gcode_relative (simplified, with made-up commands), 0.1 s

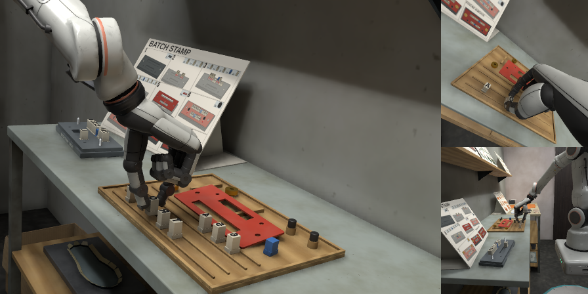R 431 -325 49, 0 -1 -100, 100 1 0, 0, tips 29 50 177, 30 84 178, 7 58 91, -14 53 83, -30 53 77. Base. Camera 15 -1037 388, 58 76 -27, 81 -58 12

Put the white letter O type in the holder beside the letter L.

G91 G1 X3.3 Y13.4 Z15.3 A0.0 B0.0 C0.0 S0.2
